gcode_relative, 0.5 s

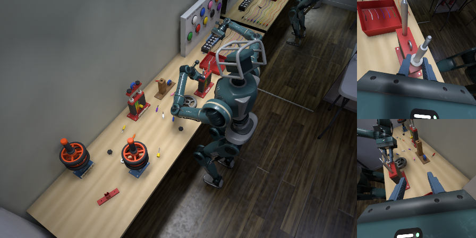R 451 -461 278, 25 86 -45, 96 -27 1, 56. L 354 -178 183, -36 -64 -67, -87 49 0, 29. Base. Camera -249 1058 1521, 33 -49 -81, -84 -54 -1

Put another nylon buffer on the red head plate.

T2 G91 G1 X0.1 Y0.1 Z0.6 A0.0 B0.0 C0.0 S52.2
